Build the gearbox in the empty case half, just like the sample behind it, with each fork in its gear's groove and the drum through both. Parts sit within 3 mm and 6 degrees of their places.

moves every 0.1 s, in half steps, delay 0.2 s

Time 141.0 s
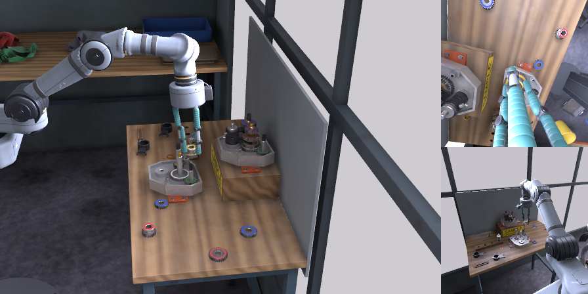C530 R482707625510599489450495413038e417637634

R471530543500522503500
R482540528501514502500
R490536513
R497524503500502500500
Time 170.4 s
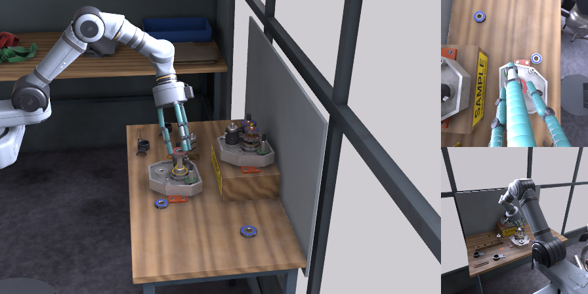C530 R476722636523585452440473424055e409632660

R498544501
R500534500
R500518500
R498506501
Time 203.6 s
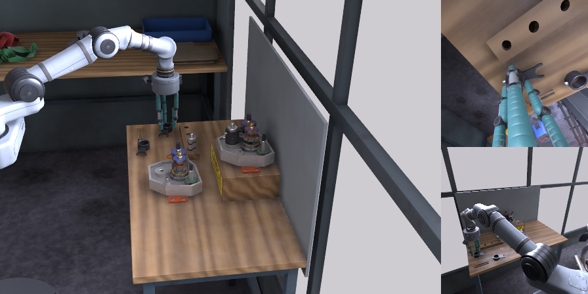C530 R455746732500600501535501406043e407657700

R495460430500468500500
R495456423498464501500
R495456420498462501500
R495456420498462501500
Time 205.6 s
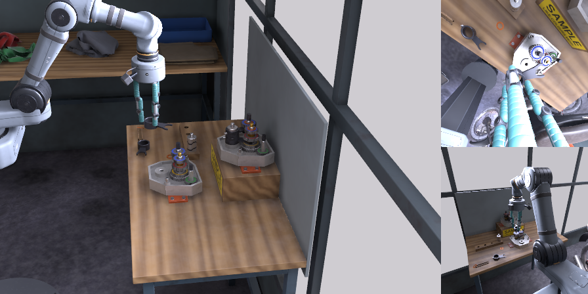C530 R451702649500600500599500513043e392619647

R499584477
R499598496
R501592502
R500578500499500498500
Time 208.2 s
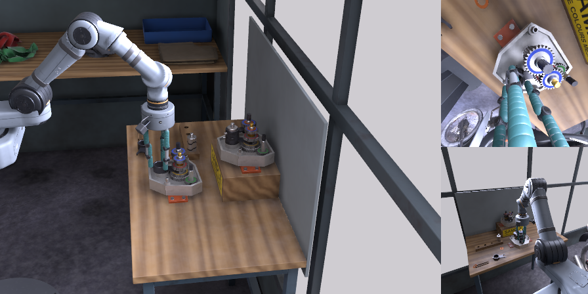C530 R459736641500600500597500523043e410631643

hold
hold
R500500500500500500510
R500500500500500500506
hold
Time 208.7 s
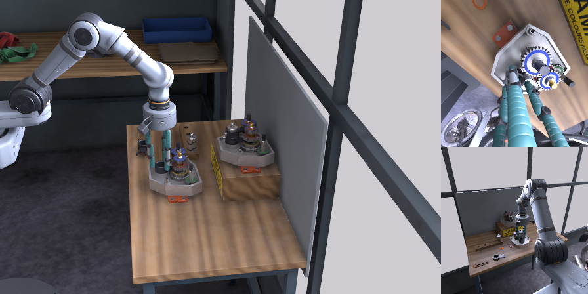C530 R460736641500600500597500524043e410631643

hold
R500488500
R500466500
R498460504500504500500
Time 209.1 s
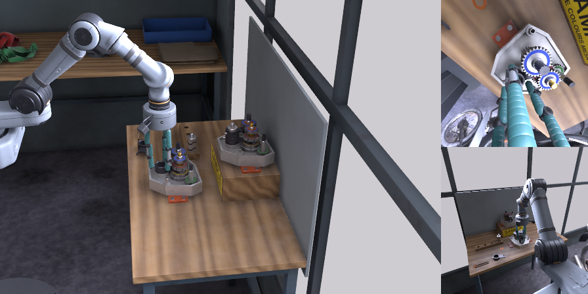C530 R460736641500600500597500524049e409631643

R495468512500514500500
R488488529500534500507
R482504550500556500500
R475516563500570500500
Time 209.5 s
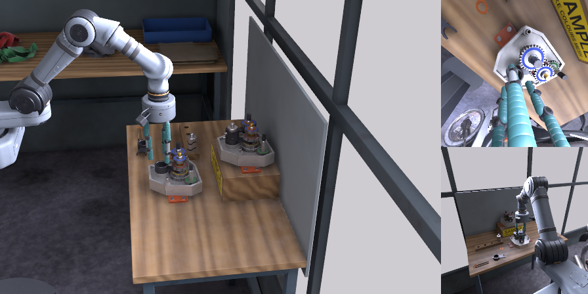C530 R459729643501600500599499516049e406628646

R472518569500576500500
R472518569500578500500
R473518567500578500500
R472520569500580500500
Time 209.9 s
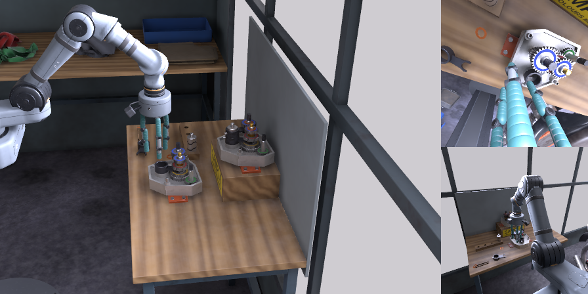C530 R454732657501600500593499464056e403627656

R472518569500580500500
R472518569500578500500
R472518569500578500500
R472518569502580499500e480512551
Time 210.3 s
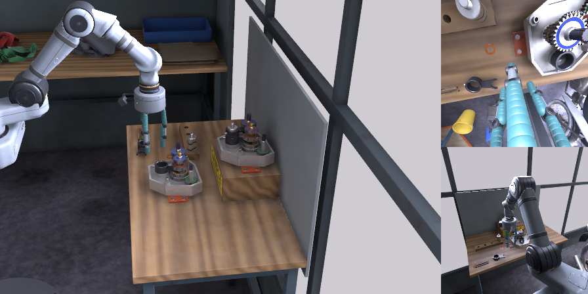C530 R447737674500600500550500414056e400628667

R472518569502580499500e479514552
R474518565500576500500
R477516559500570500500
R481514548500556500500
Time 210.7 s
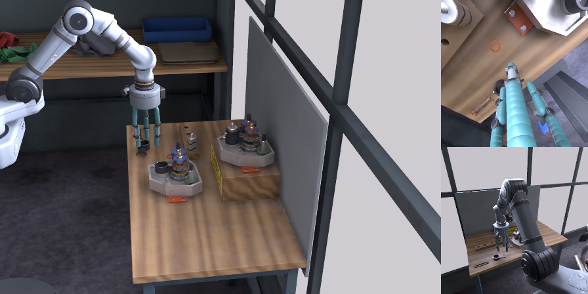C530 R442740687500600500501500400056e396631678

R487508534502538499500
R491504521502524499500
R495502510500514500500
R498502504500506500500
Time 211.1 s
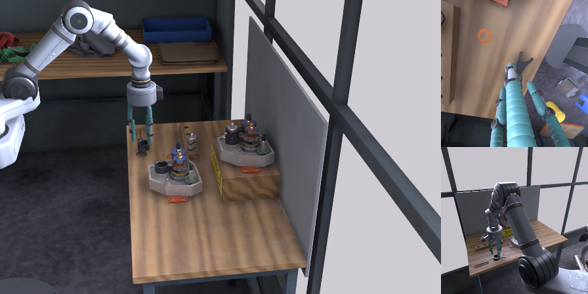C530 R438743697501600500463500407056e394633683

hold
hold
hold
R500508500
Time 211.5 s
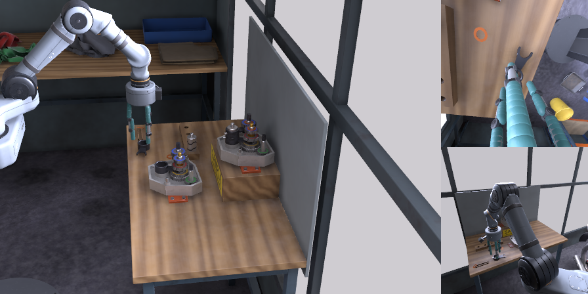C530 R438743698501600500460500408056e393633684

R500516500
R501522502
R500522500
R500514500
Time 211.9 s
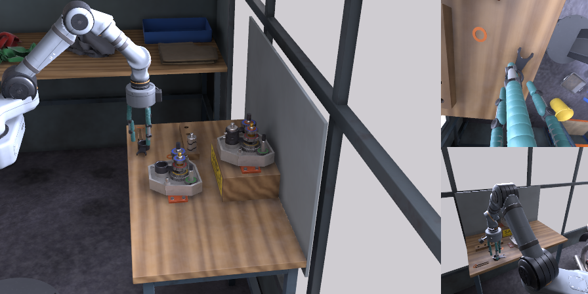C530 R438746698500600500460500408056e395634684

R500506500500500500478
hold
R500502500
hold
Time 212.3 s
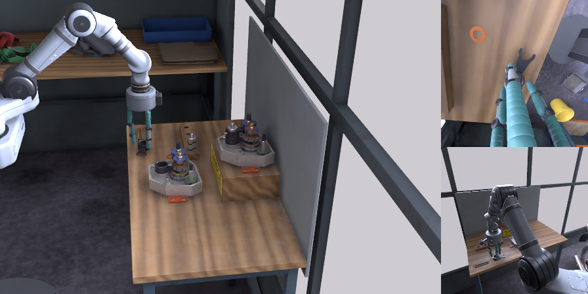C530 R438748698500600500460500408049e396635684

hold
hold
R500498500
R500478500
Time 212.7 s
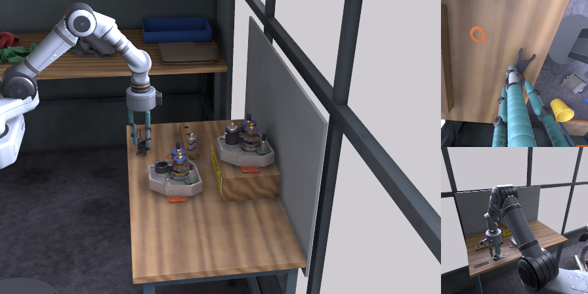C530 R438748698500600500460500408043e396635684

R502452499500498500500
R502424487500488500500
R507414471500474500500
R512432453501456502500
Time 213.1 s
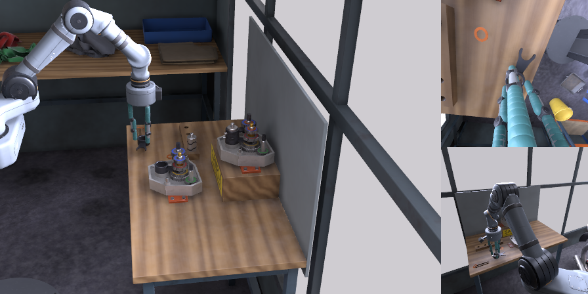C530 R438739697501600500464500407043e392631682

R516458439500440503500
R520476431498430501500
R518482429500430500500
R515484429500430500500
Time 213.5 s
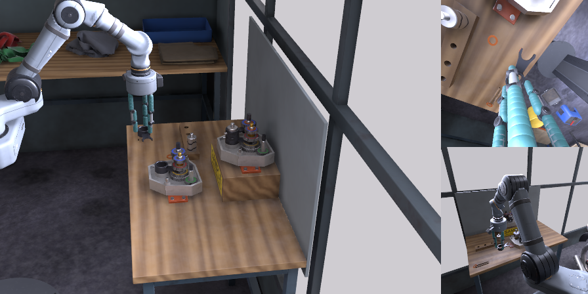C530 R441728685500600500504500400043e391625673

R515484429498428501500
R517484428498428501500
R518486429500430500500
R518486429500430500500
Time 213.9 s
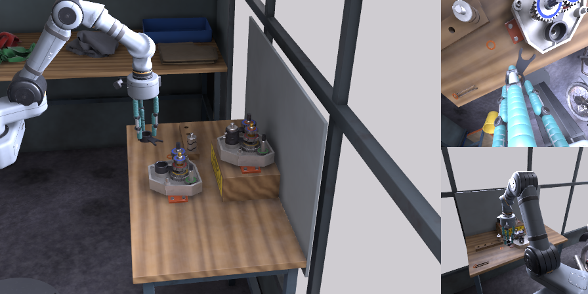C530 R445724667500600500560500420043e393623663

R517484430500430500500
R517484430500430500500
R518484429500428500500
R517486430499430498500
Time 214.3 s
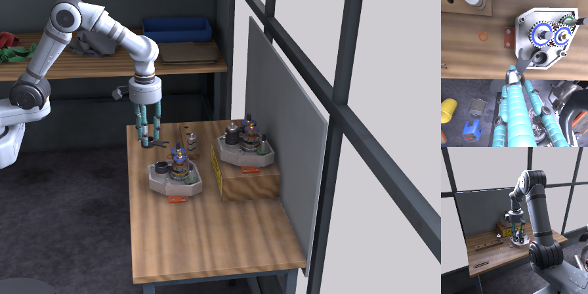C530 R448722654500600501590500456043e395622652

R515490434499434498500e510502465
R513508447500446500500
R510526462498460501500
R506534479499478498500
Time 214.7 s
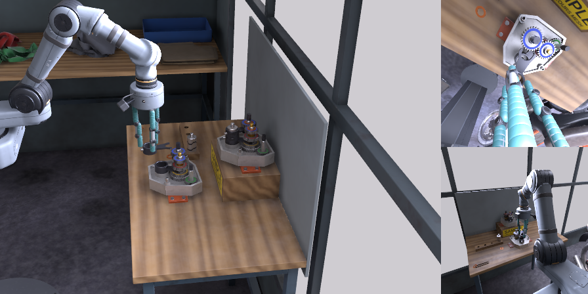C530 R451720640500600501600500502043e398622643

R501530492499492498500
R499520498
R500510503
R501504502
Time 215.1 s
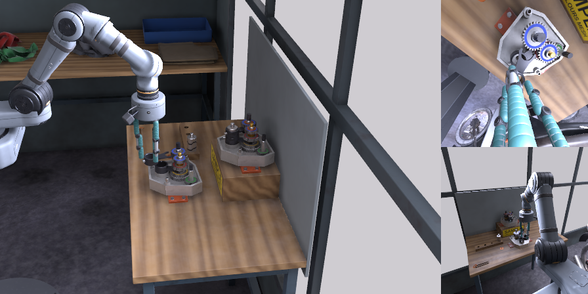C530 R452727637500600500599500512043e401624642

R500500500
hold
hold
hold
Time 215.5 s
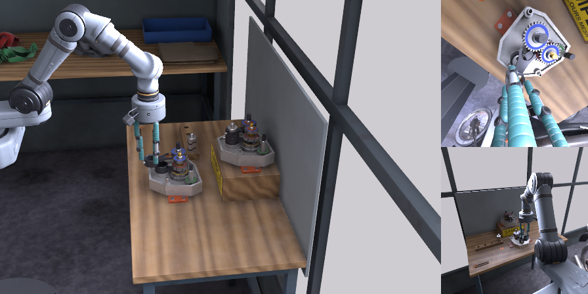C530 R452728637500600500599500512043e401624642

R500506500500498500500
R500512500
R500512500500498500500
R501508502
R509504508
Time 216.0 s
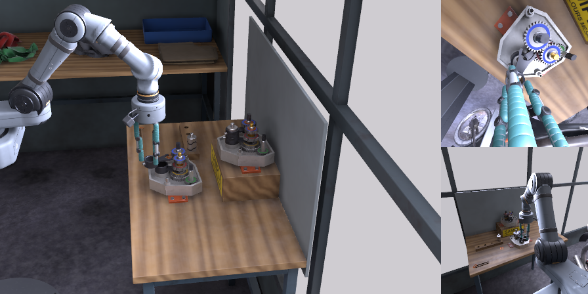C530 R452729637500600500599500513043e402625642

R520500514
R526498515
R522500513
R519500510502500499500
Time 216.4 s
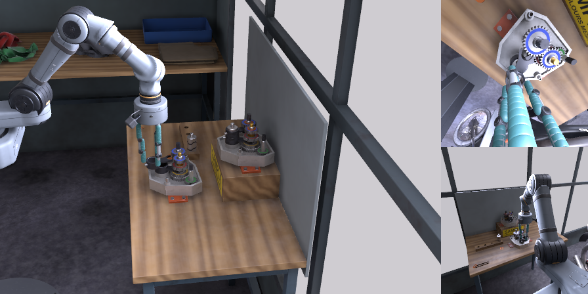C530 R456730639500600500599500513043e405627643

R516500510
R512498508
R508498503
hold
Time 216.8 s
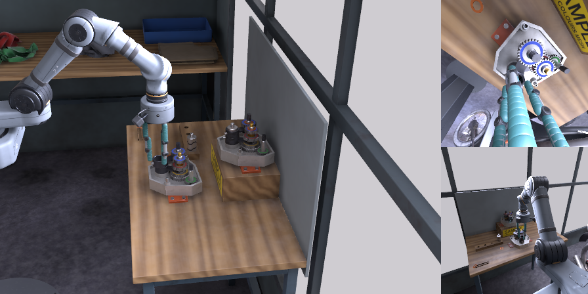C530 R459730641500600500599500513043e407629643

R500500500
hold
hold
R500500500500500500510
R500500500500500500506
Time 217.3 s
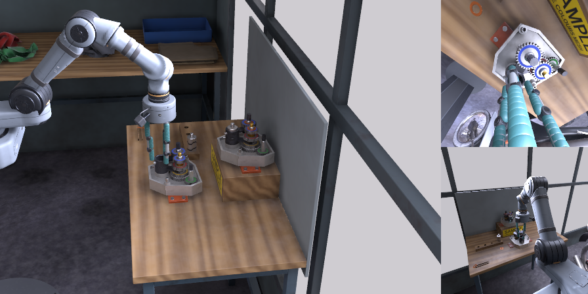C530 R460730641501600500599499513043e407629644

hold
hold
R500496500
R500474500
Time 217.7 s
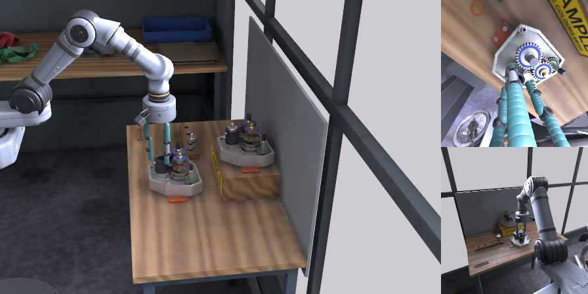C530 R460730641501600500599499513049e407629644

R503450503
R508434519
R518434540502502499500
R533458569504504499500
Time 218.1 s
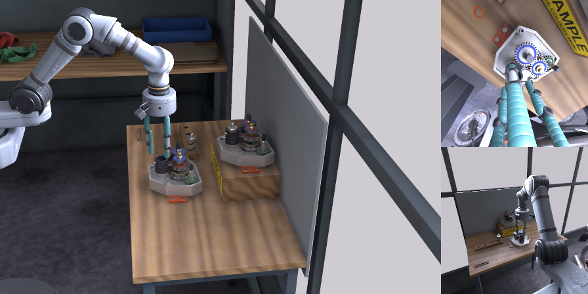C530 R461719644501600501599499513049e405627644

R544488591506504498477
R552502603506504498500
R550506605506506498500
R550506605507506496500
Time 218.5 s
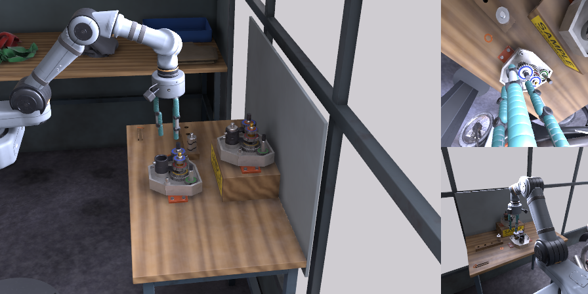C530 R469715661502600504599498510042e410632652

R548508599507504496500
R543522587506504498500
R534538568506504498500
R523542539
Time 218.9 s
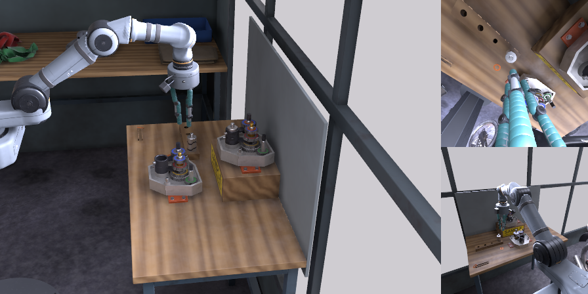C530 R479718682503600507600496507026e420645662

R510536515
R504524502
R501514502
hold
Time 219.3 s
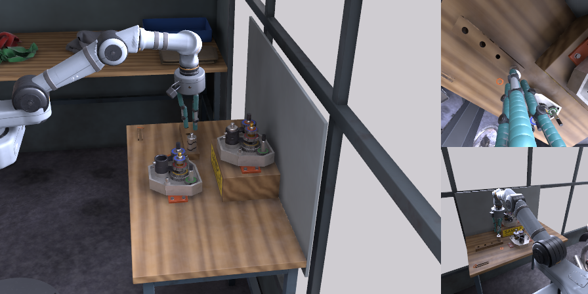C530 R482725687504599509600495506026e422651665

hold
hold
hold
hold
R501512502
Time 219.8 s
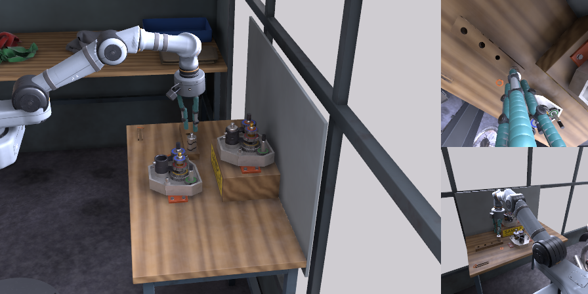C530 R482726687504599509600495506026e422650665

R501524502
R501530502
R501526502
R501516502
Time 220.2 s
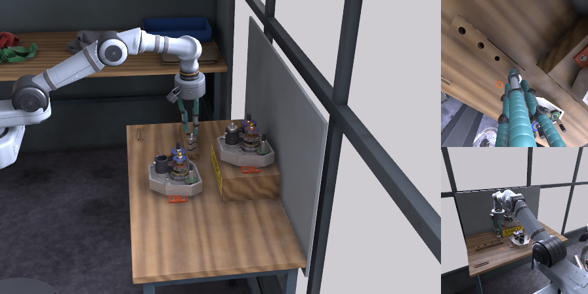C530 R482730687504599509600495506026e423651665

R501510502
hold
R500502500
R500500500500500500482
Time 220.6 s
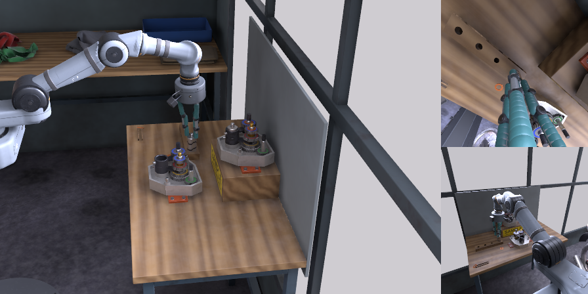C530 R482733688504599509600495505026e423652665

hold
hold
hold
hold
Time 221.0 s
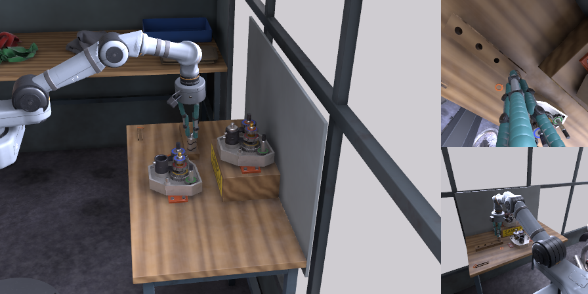C530 R482733688504599509600495506016e423652665

hold
R500496500
R500476500
R499452498
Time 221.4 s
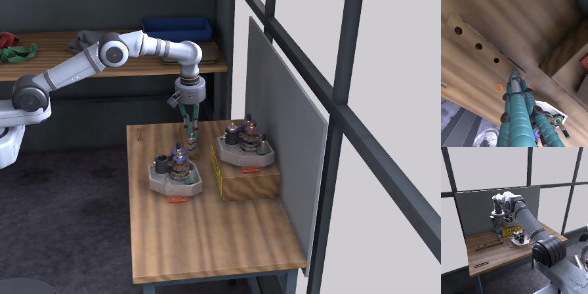C530 R482733688504599509600495505015e423652665

R496432498
R489426496
R466438485e462444498
R443458467
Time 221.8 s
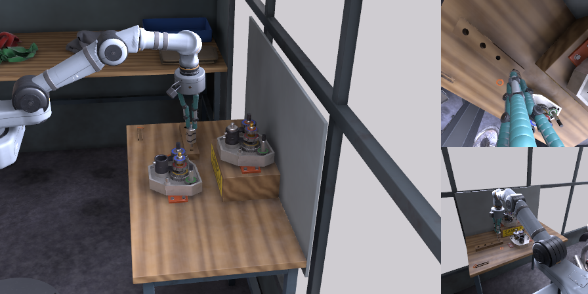C530 R481719687505599509600495506015e422649664

R436466444
R447468416
R462470401
R471470398
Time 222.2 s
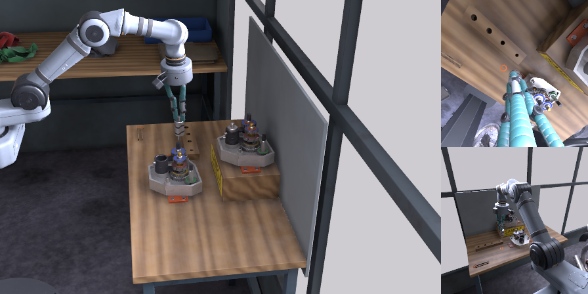C530 R470712676506599510600494505015e408632659

R474470399498500501500
R472472400
R476476410
R482484426
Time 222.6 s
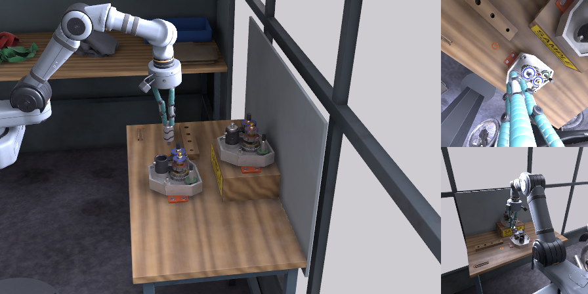C530 R463705652506599510600494505015e401625647

R489502454
R495518478
R499518493
R499510498
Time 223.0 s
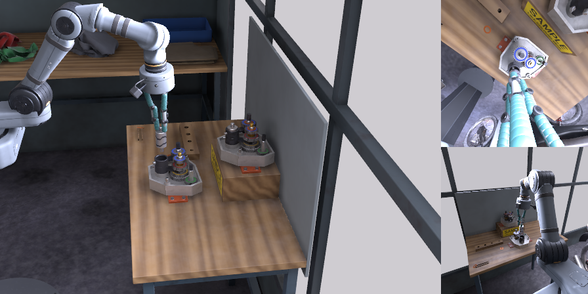C530 R461707643505599509600495506015e399623642

hold
hold
R500498500
hold
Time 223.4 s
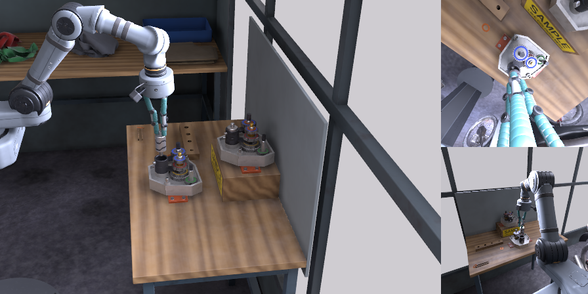C530 R461708643505599509600495505015e399623642

hold
R500504503
R500512503
R500524503
R500532500
R500530500
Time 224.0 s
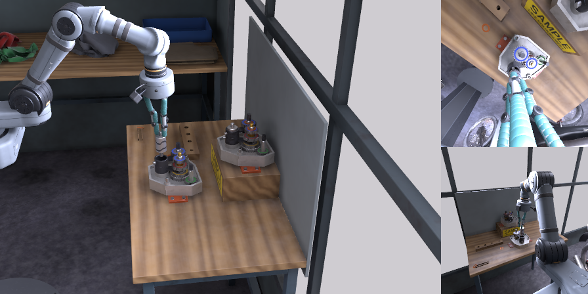C530 R461711643505599509600495505015e400624642

R500524500
R500522500
R498524501
R500528500
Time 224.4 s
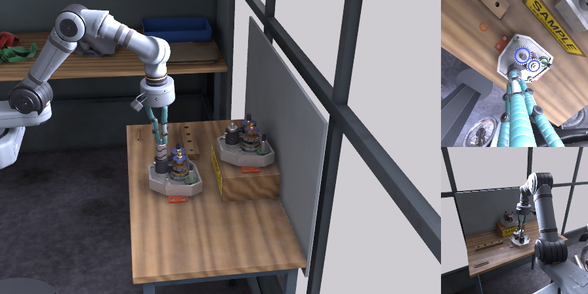C530 R461717643505599509600495505015e402625642

R500530500500500503500
R500530500
R500528500
R500522500
